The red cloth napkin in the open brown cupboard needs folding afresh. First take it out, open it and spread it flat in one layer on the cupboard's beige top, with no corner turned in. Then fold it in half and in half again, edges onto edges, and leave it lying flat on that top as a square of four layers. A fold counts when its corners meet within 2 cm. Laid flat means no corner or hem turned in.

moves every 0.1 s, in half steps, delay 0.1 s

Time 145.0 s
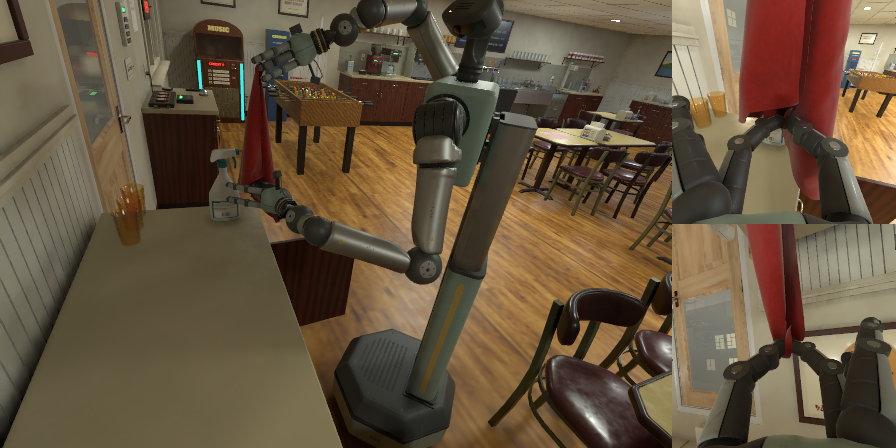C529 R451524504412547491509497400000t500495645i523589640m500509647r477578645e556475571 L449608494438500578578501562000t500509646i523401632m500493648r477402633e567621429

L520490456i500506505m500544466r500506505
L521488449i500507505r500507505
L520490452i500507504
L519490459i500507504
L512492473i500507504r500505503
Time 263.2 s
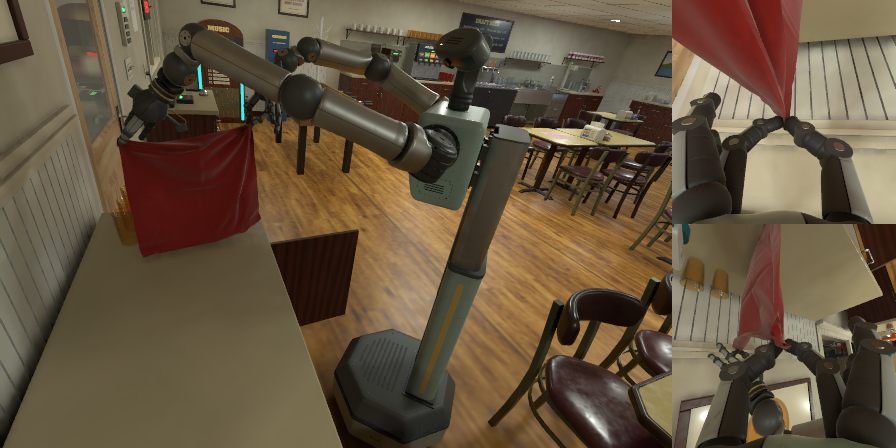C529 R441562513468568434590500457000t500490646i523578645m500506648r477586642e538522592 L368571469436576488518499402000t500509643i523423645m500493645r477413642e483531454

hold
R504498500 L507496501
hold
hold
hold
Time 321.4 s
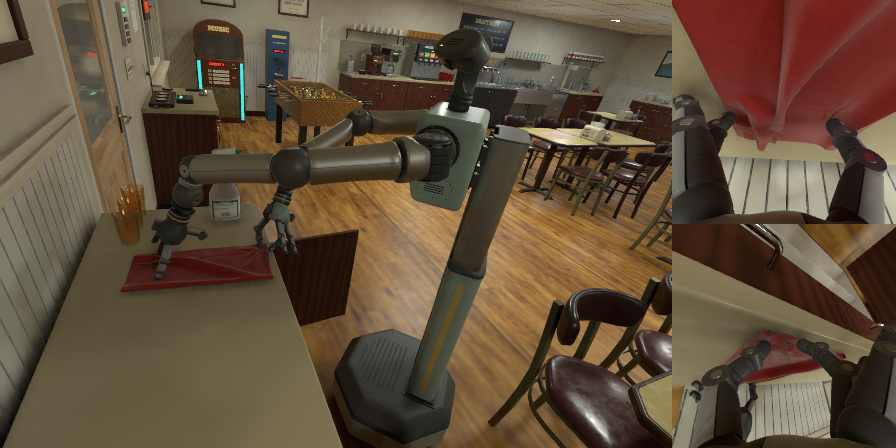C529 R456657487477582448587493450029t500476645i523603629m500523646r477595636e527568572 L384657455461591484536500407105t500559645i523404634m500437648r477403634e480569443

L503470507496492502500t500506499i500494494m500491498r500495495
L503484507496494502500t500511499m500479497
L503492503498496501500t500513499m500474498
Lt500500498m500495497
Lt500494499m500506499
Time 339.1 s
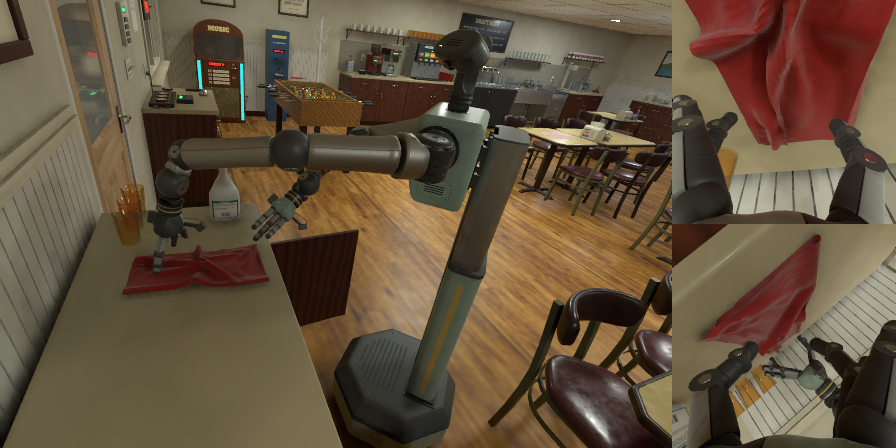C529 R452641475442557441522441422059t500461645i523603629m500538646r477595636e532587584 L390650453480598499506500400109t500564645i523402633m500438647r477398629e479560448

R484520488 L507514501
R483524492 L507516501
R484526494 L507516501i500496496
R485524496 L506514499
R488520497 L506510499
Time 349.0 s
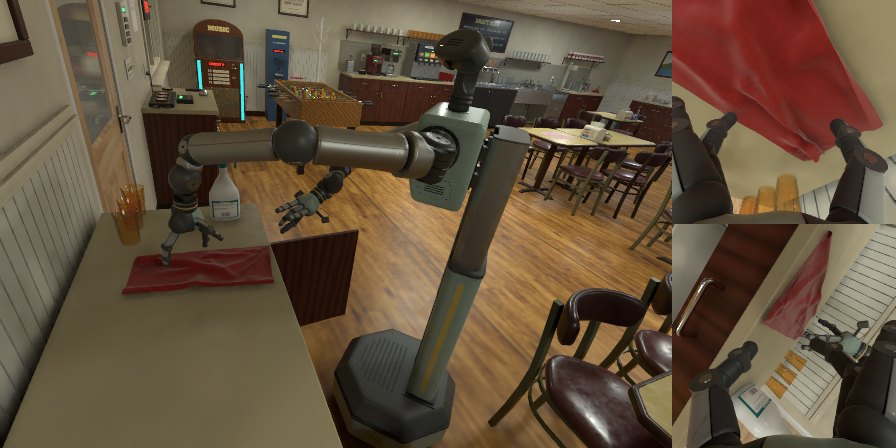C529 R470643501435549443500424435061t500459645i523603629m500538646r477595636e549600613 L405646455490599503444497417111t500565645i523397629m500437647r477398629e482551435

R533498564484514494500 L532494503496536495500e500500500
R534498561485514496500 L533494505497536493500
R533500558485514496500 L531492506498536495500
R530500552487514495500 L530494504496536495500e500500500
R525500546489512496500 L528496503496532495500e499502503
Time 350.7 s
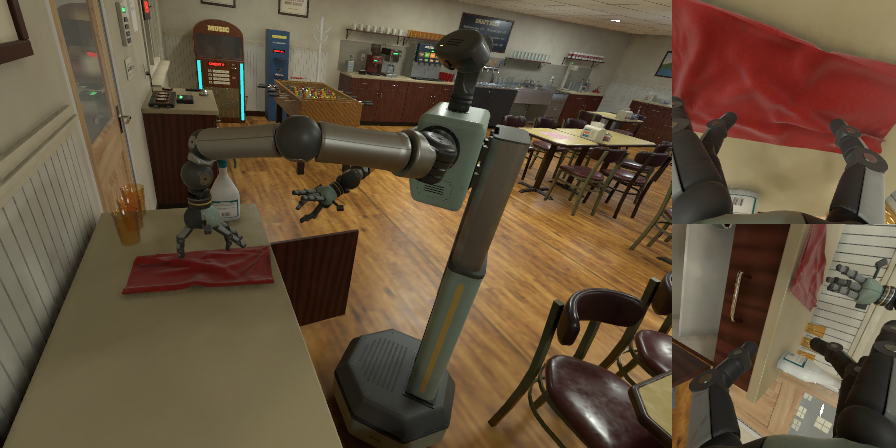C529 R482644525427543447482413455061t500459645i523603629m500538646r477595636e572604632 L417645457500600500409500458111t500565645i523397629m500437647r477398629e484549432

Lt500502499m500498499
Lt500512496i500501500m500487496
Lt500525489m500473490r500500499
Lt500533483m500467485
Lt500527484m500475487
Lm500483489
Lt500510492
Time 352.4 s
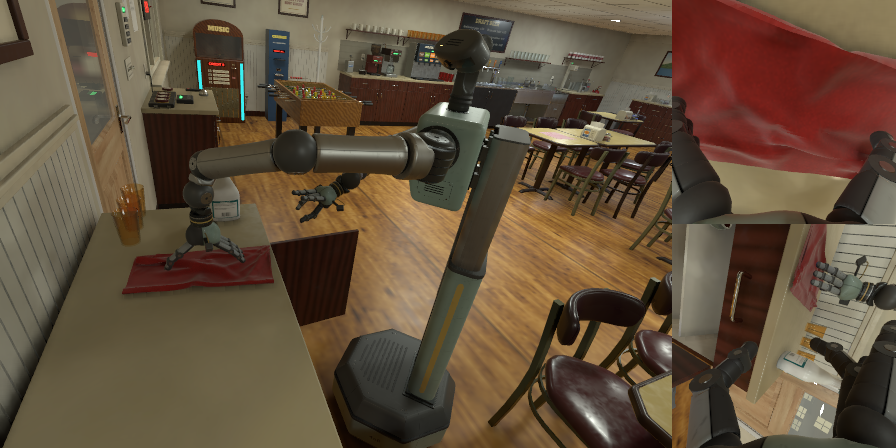C529 R482644525427543447482413455061t500459645i523603629m500538646r477595636e572604632 L417659457500600500409500458126t500602625i523398629m500398629r477398629e482558434

hold
hold
L503498501
L503500501
L503502501
L503504501
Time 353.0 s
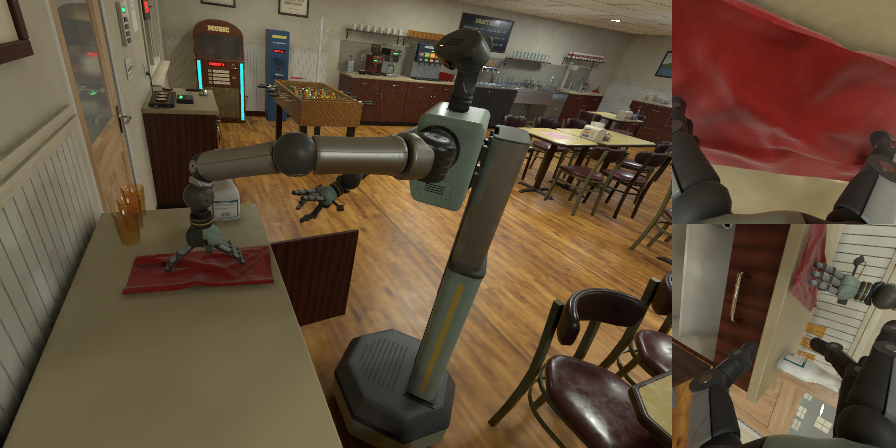C529 R482644525427543447482413455061t500459645i523603629m500538646r477595636e572604632 L417660457500600500409500458126t500602625i523398629m500398629r477398629e482558434

L504504500
L504502500
L503502501
hold
hold
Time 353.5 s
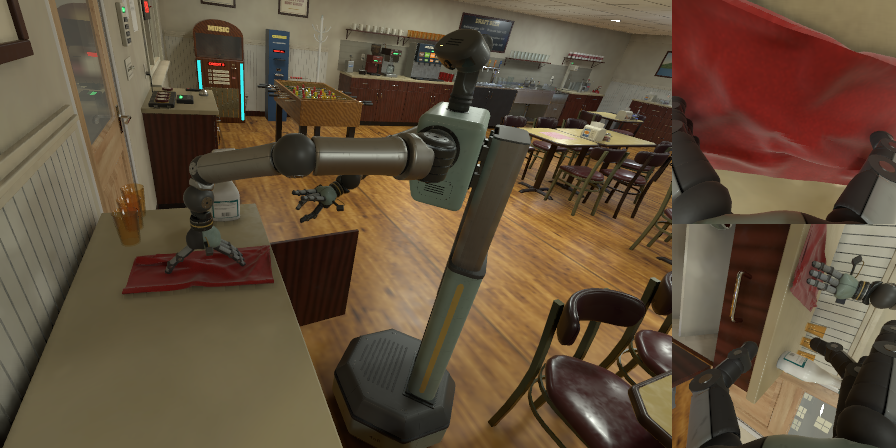C529 R482644525427543447482413455061t500459645i523603629m500538646r477595636e572604632 L417662457500600500409500458126t500602625i523398629m500398629r477398629e482559435

hold
L504498500
L504500500
L503502501
L503504501
hold
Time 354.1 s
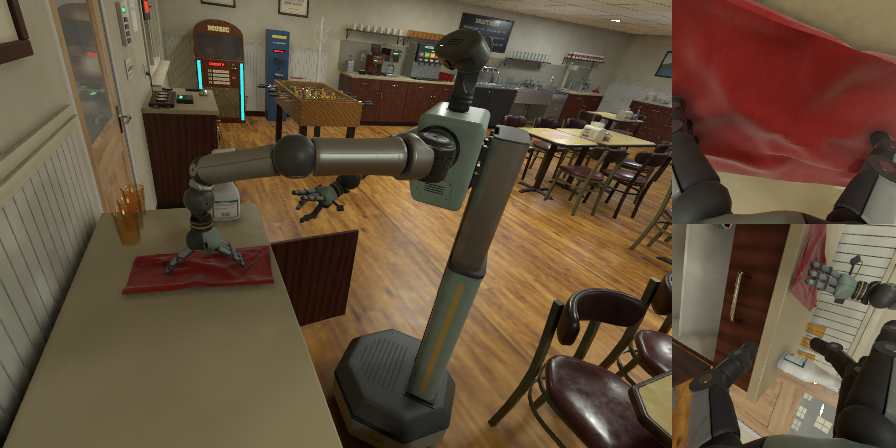C529 R482644525427543447482413455061t500459645i523603629m500538646r477595636e572604632 L417662457500600500409500458126t500602625i523398629m500398629r477398629e482560435

hold
L504502500
Lt500501500
hold
L503504501r500499499
Li500499499
Lt500499501
hold
Lt500498501
hold
L504502498500502500500
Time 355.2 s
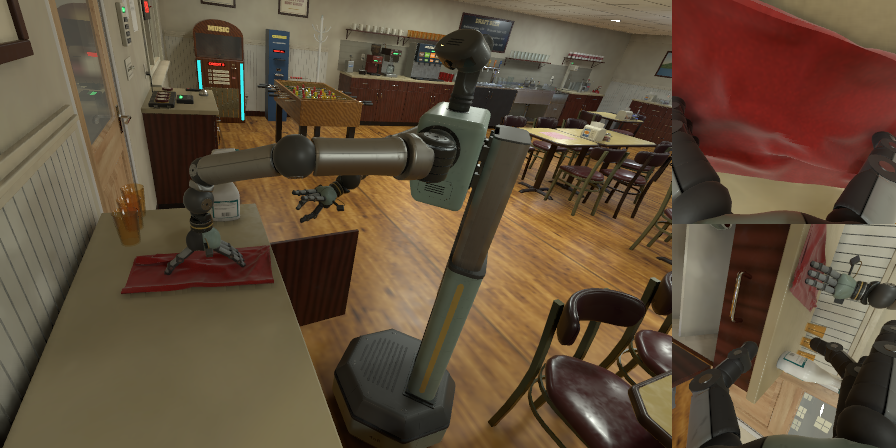C529 R482644525427543447482413455061t500459645i523603629m500538646r477595636e572604632 L417663457500600500409501458126t500603624i523398629m500397628r477398629e482560435

L505504496500508500500
L505504491500516500500t500499501r500499499
L506504489500522500500
R502498499 L505504487500524500500
L504504485500526500500
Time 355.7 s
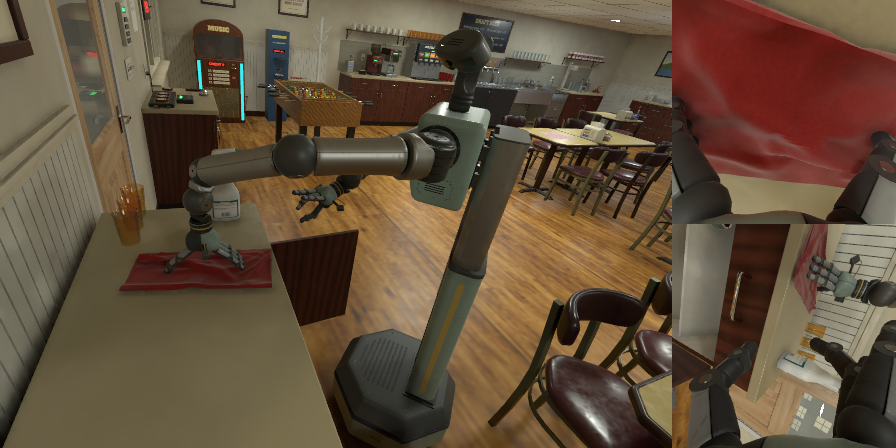C529 R482644525427543447482413455061t500459645i523603629m500538646r477595636e572604632 L417663455500600500405500469126t500603624i523398628m500397628r477398629e482560435

L504504485500526500500
L506504484500526500500
L507504486500526500500
L508504488500526500500
L510504489500528500500
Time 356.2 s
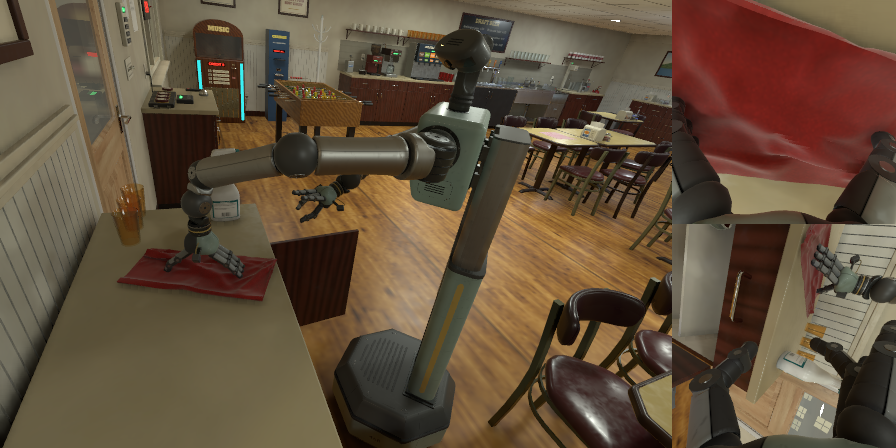C529 R482644525427543447482413455061t500459645i523603629m500538646r477595636e572604632 L417663452500600500400500492126t500603624i523398628m500397628r477398629e482558433

L512504488500528500500r500498499
L513504490500526500500t500498502m500501501
L513502490500526500500r500499500
L513504490500526500500r500502501
L512504488500526500500
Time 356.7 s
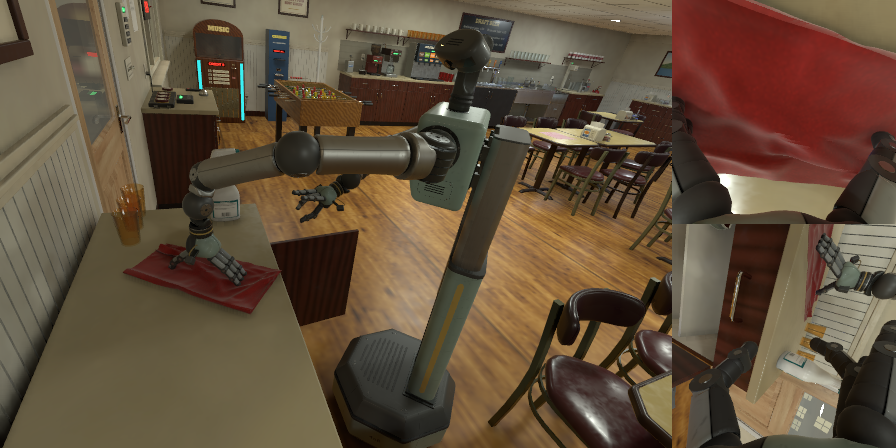C529 R482644525427543447482413455061t500459645i523603629m500538646r477595636e572604632 L419663449501600500401501515126t500603624i523397628m500397628r477395627e484557430

L513504490500526500500
L511504491500524500500
L510504493500520500500
Lt500497502
L505504498
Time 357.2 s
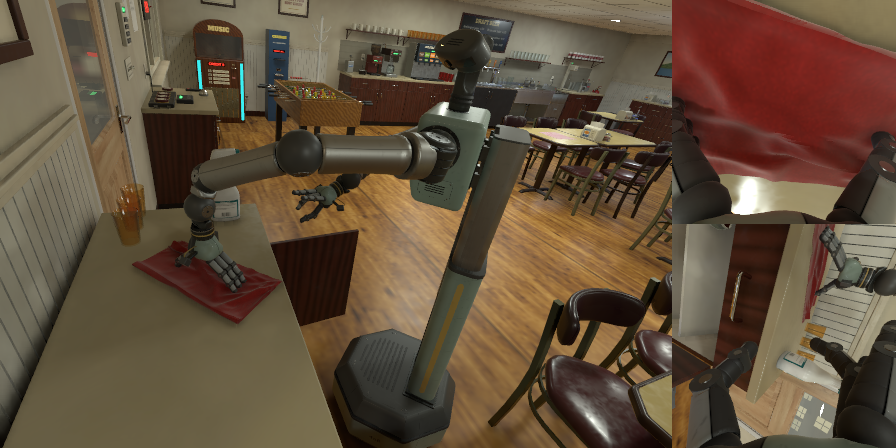C529 R482644525427543447482413455061t500459645i523603629m500538646r477595636e572604632 L421663447501600500406501534126t500603624i523398628m500398629r477398629e485555428

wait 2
L507504497500504500500m500501500
L514504496500510500500
L518504496500516500500i500500501r500499499
L523504496500522500500i500499500
L524504496500524500500t500499501i500501500
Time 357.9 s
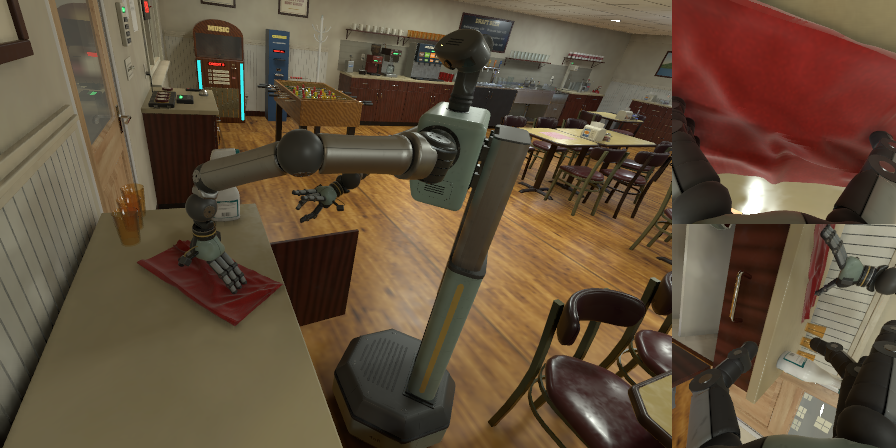C529 R482644525427543447482413455061t500459645i523603629m500538646r477595636e572604632 L422662447501600500408501540126t500602625i523397628m500399630r477398629e485555426

L525504497501524502500m500498498r500499499
L525504497501524502500
L525504497500526500500t500500501m500497498
L526504499501524502500i500498499
L527504501501524502500i500497498m500497497
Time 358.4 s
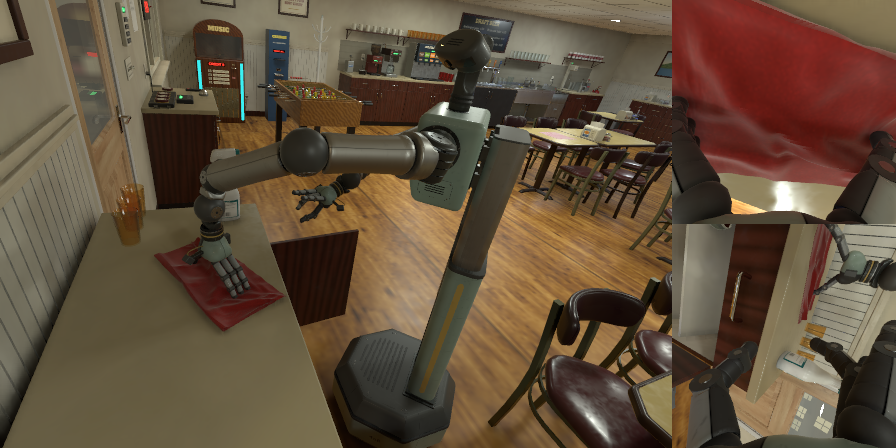C529 R482644525427543447482413455061t500459645i523603629m500538646r477595636e572604632 L427662447501600499419501559126t500602625i523400630m500399630r477399629e487553422

L529504502501524502500m500500499
L533504505500524500500m500501500
L536504506500524500500i500501500m500499499
L536504506503524501500t500498501
L536504506503524501500m500497498
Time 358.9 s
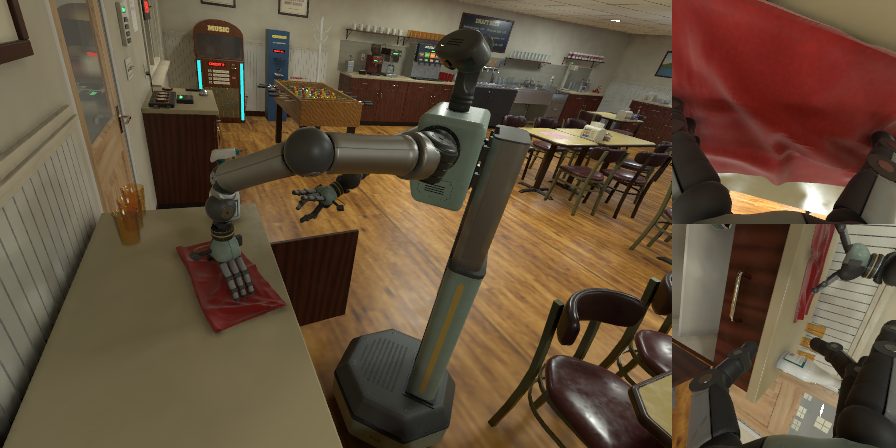C529 R482643525427543447482413455061t500459645i523603629m500538646r477595636e572604632 L434662448500600499434501575126t500603625i523397628m500400630r477399629e490551418

L536504506502524499500i500499499
L534504507502524499500
L531504506503520501500i500498499
L524504505501514502500m500501501r500498499
L516504502500508500500
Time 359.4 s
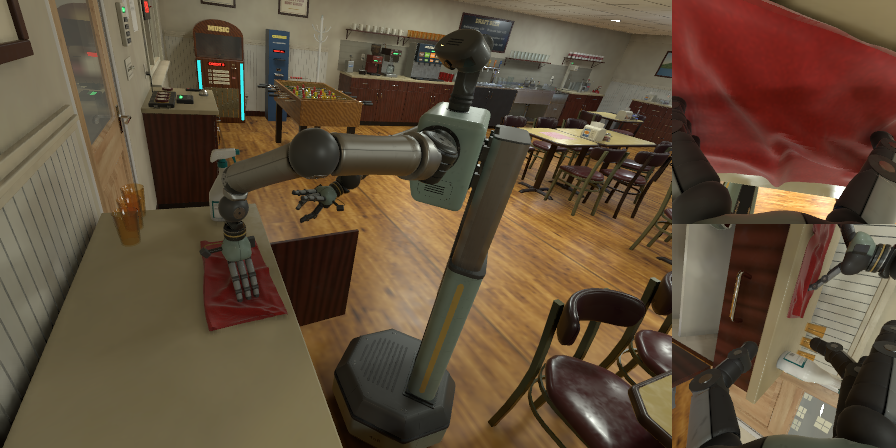C529 R482644525427543447482413455061t500459645i523603629m500538646r477595636e572604632 L442663450500600499451501587126t500602625i523398628m500397628r477398629e493550413

hold
hold
R502498499m500501500 L504500498i500502501r500501500
R496500491507496501500t500497500m500504500 L504490498m500502501e501508497
R487502480515492504500t500493500m500508500 L504478500r500501500e505508491
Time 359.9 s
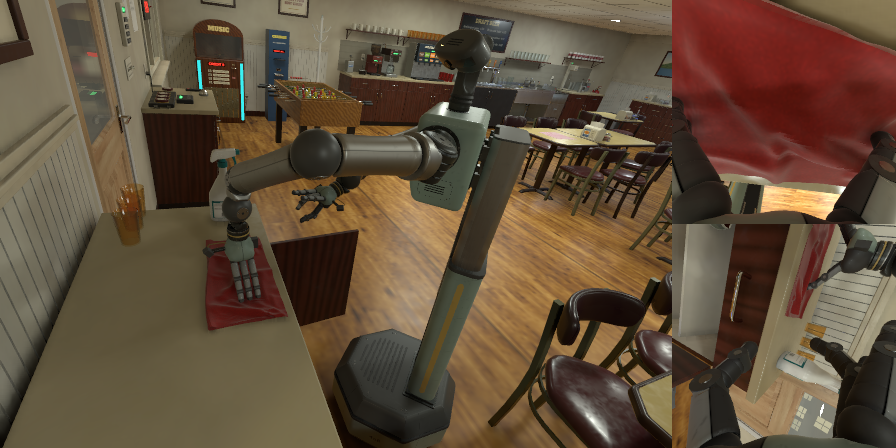C529 R482644525427543447482413454061t500459645i523603629m500538646r477595636e572604632 L443662450500600499454501589126t500602625i523397628m500397628r477397628e493550413

R476502467525488506500t500491500m500509500 L500468504t500500501e504504494
R472502458532484508500m500507500 L492464512500502500500t500501499m500499499r500499499e497502503
R471504456534484507500 L480474524500504500500e485510520
R469502455535484509500 L470484535500506500500e474510536
R470504457535484509500 L468494541500508500500
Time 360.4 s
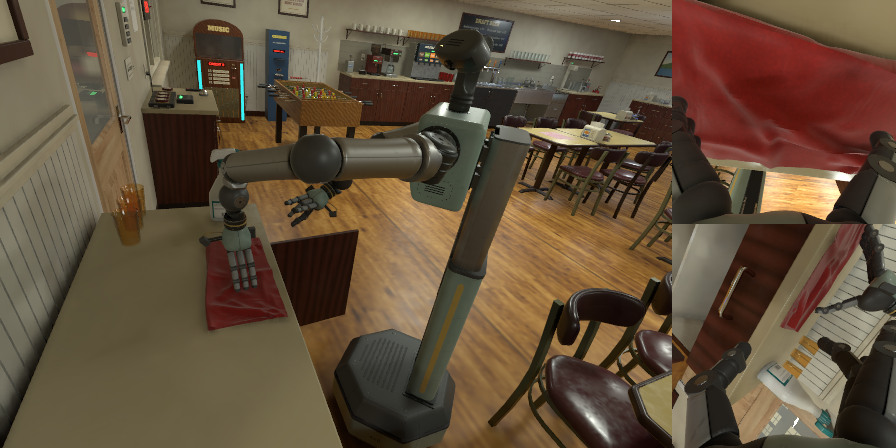C529 R474645515430552450495427432078t500451645i523603629m500547647r477595636e558600624 L440656454500600499455501590126t500602625i523399629m500399630r477399630e494552412

R469504455535484509500 L467496543500508500500
R471504454535484509500 L470496540500506500500
R472502451535484509500e442466434 L472496535500506500500
R471502454534484507500e447466430 L482504523
R470502452535484509500e451466425 L489512516501502502500
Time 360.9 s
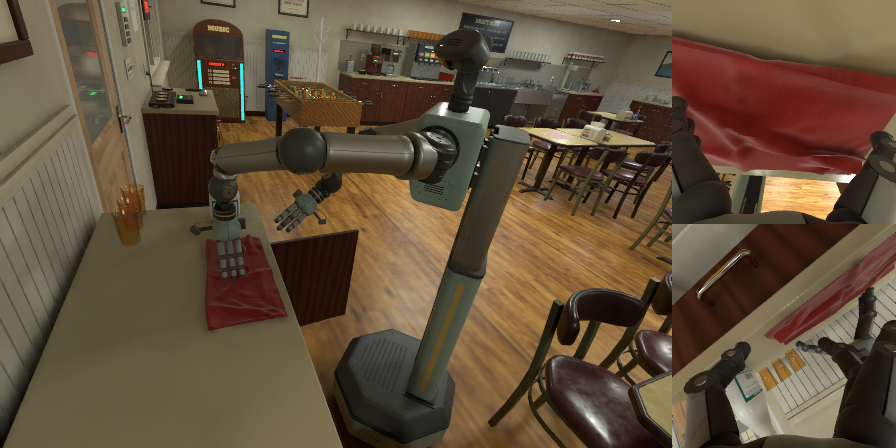C529 R465647502433561458512453413079t500451645i523603629m500548646r477595636e542592608 L431655464501600499461501592126t500602625i523399629m500399630r477399629e487552424

R471502456532484508500e458470422 L497518508
R474502457530484508500e465470428 L502518504
R480502465525488506500 L503518501
R486500478518492505500 L503516501
R494498492510496502500 L503510501
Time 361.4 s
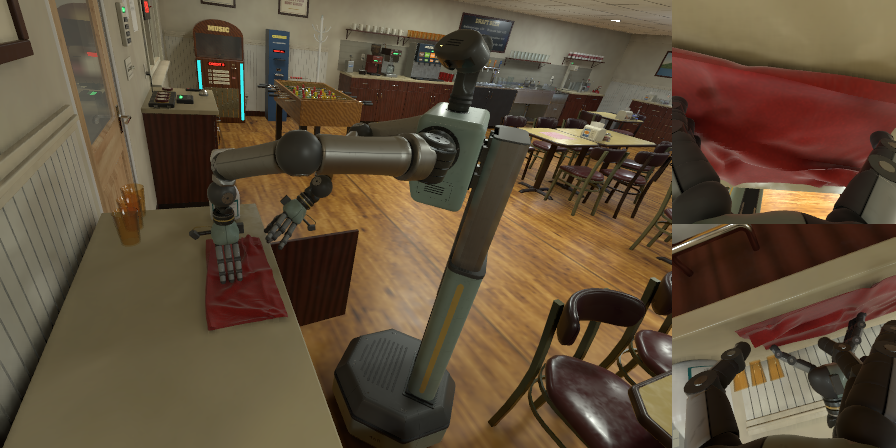C529 R458648491433566466527479406079t500451645i523603629m500548646r477595636e532584589 L429661465500600500462500592126t500602625i523399629m500399630r477399629e485555427

hold
hold
hold
hold
hold
R502500499
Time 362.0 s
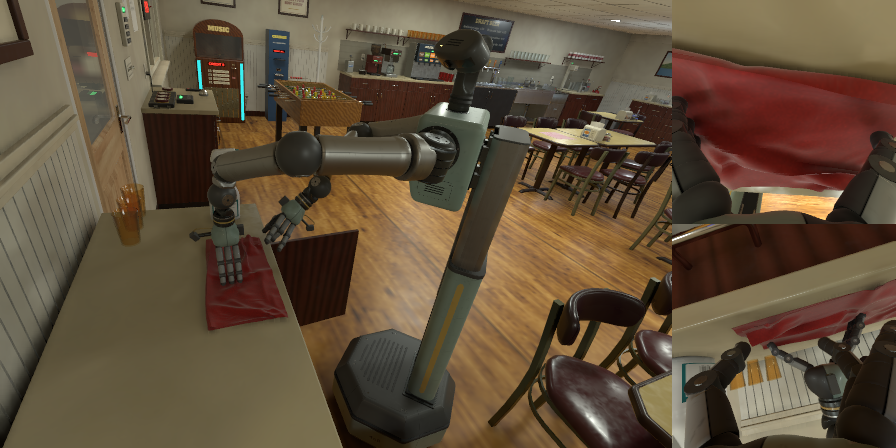C529 R457648491433567467528482406079t500451645i523603629m500548646r477595636e531583586 L429662465500600500462500592126t500602625i523399629m500399630r477399629e485556428

R502500499
hold
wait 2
L503502501
L503504501
L503504501
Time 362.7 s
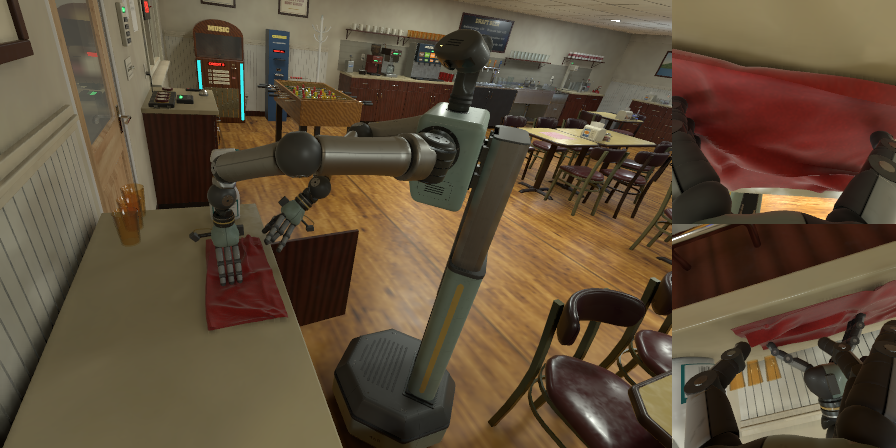C529 R457649490433567467528482406079t500451645i523603629m500548646r477595636e531583586 L429662465500600500462500592126t500602625i523399629m500399629r477399629e485556428

L504506498i500499499
L504504498i500498499m500498499r500498499
hold
Lm500499499r500499499
hold
